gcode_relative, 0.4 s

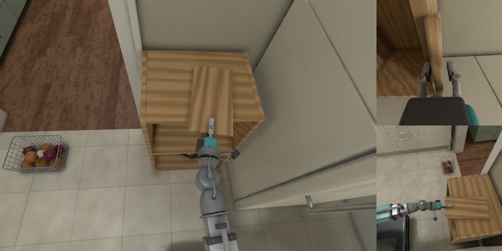R 64 -732 806, -18 -98 -1, 0 -1 100, 28. Camera 222 -422 1421, -12 -44 -89, -99 7 9

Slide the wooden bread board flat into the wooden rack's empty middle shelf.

G91 G1 X-0.4 Y-0.1 Z0.2 A0.0 B0.0 C0.0 S0.0
